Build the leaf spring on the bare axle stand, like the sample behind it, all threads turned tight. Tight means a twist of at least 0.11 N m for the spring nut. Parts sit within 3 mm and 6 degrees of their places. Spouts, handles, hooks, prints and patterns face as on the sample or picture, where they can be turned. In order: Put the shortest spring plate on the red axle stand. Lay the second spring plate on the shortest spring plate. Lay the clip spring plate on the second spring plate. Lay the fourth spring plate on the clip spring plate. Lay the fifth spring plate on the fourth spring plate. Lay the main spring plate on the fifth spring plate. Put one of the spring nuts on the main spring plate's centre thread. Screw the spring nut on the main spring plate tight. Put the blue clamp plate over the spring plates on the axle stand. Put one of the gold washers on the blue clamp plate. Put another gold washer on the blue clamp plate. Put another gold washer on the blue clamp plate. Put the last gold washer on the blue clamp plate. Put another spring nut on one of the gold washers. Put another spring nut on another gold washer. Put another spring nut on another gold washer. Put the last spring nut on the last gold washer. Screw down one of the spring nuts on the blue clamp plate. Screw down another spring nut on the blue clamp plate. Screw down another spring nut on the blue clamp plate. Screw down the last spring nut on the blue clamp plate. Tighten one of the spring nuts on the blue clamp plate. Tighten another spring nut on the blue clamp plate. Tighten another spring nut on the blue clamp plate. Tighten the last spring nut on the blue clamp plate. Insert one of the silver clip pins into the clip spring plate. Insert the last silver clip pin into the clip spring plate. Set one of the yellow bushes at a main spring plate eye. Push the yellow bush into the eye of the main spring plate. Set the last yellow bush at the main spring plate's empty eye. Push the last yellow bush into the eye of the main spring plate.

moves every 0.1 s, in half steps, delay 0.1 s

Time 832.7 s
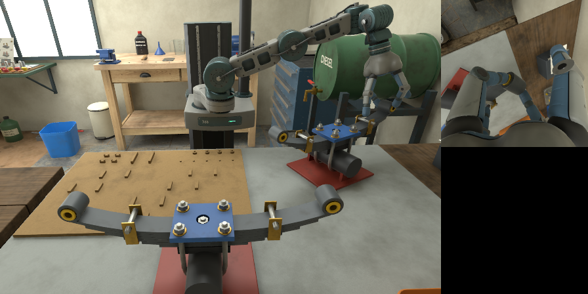C528 R634572462526594478540468414035t500472655i598500655m500527656r403500656e559531497

hold
hold
hold
R500500500t500515493m500474486
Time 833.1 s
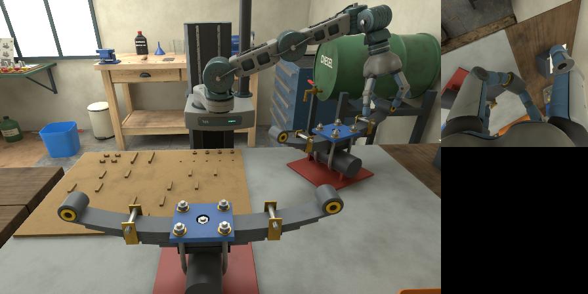C528 R634572462527593476539467414035t500473655i598500655m500527656r403500656e559531497

Rt500501500m500501500
Rt500498500m500502500
Rt500496500m500504500
Rt500488501i507500496m500511500r492500496
Rt500485502i514500492m500513500r486500492
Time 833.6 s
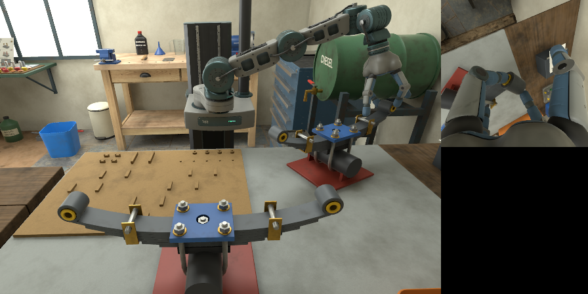C528 R634572462527593475539466415041t500470655i598500655m500530657r403500656e559531498

Rt500484502i515500491m500510500r481500489
Rt500495501i518500488m500505500r485500490
Rt500501501i514500490r489500492
Ri510500492r491500492
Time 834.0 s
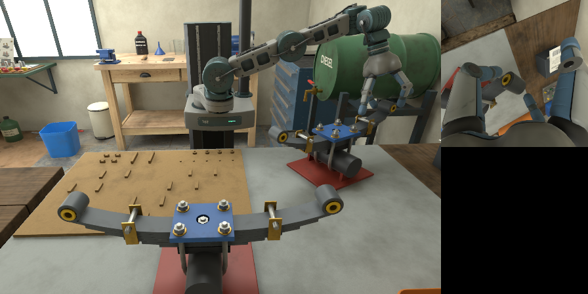C528 R634572462527593475539466415067t500455657i616500645m500541657r385500645e559531498

R500496500i506500495r493500495
R500482500t500501500
R500466500
R499460503r499500499
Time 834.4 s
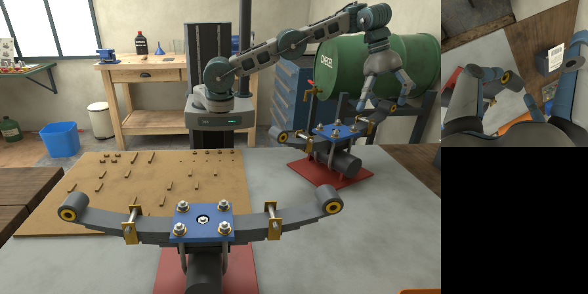C528 R634569462527593475539466415064t500458658i624500638m500541657r377500639e559530498

R499462503
R500476500
hold
hold
